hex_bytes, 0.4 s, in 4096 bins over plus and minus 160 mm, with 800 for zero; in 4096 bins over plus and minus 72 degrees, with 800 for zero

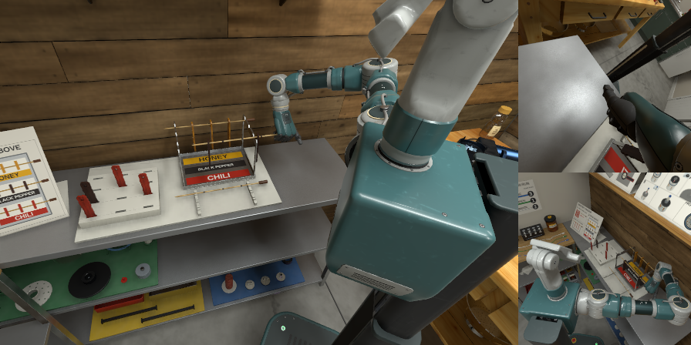R 128 620 870, -18 97 18, 53 25 -81, 0, tips 54 100 78, 23 47 56, 5 45 53, -12 42 47, -29 43 47. Base. Camera 760, 4 67 74, 100 -7 0

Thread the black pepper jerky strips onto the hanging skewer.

7767CE813800800800FFF800800800800800800800800800800800800800800800800800800
